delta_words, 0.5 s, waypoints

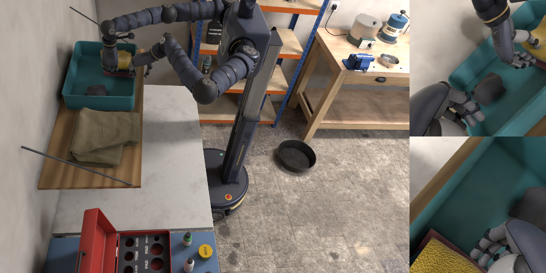R -320 1024 1379, -6 82 56, 9 57 -82, 21, tips 15 31 124, 21 68 126, 4 65 125, -13 62 121, -27 64 109. L -172 926 1205, -8 100 1, 99 8 -7, 32, tips 15 -23 124, 21 -70 126, 4 -70 125, -13 -71 122, -27 -73 109. Base. Camera 2204, 10 73 68, 99 -13 0

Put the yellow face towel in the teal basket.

R right 3 up 2 near 20 tipnear 6 tipright 1 open 6t500495501i500500500m500503500r500506500l500507500 L right 0 close 1t500501500i500500499m501501500r500500500l500500500 B500500500
